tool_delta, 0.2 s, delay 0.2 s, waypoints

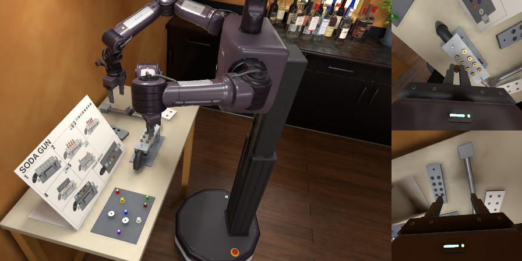R -303 796 1119, 0 100 0, 41 0 91, 68. L -121 817 904, 0 100 -1, -51 1 86, 12. Base. Camera 1812, 6 66 75, 100 -9 0

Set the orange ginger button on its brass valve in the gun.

R500500500500500501500 L465554505500500500488 B500500500
